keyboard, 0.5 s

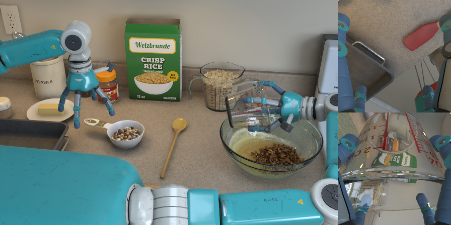R 218 605 999, -87 20 45, 17 -74 65, 105, tips 0 -62 123, 60 0 124, 0 57 122, -59 0 121. L -239 627 1026, 0 100 0, 99 0 -17, 126, tips 0 73 123, 73 0 123, 0 -73 123, -73 0 123. Camera 811, -1 53 85, 100 2 0

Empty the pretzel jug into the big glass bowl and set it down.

R> a37 r12 w44 q3 l38 x15
